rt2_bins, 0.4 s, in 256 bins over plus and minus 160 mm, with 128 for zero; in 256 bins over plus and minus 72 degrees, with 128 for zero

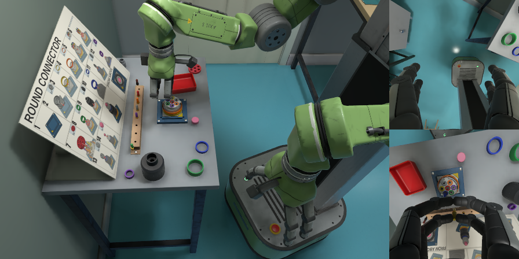R 491 -227 105, 2 0 -100, 45 89 1, 0, tips 18 -8 130, 18 5 130, -18 9 131, -18 -9 131. L 403 201 176, 0 0 -100, 0 -100 0, 126, tips 18 74 147, 18 -74 147, -18 -74 147, -18 74 147. Base. Camera 667 343 749, -26 -52 -81, -92 40 4

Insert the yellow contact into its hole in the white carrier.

0 94 114 117 128 128 173 255 128 128 128 128 128 128 128 128 128 128 128 128 128 128 128 128 128 128 0 128 128 128 128 128 128 128 128 128 128 128 128 128 128 128
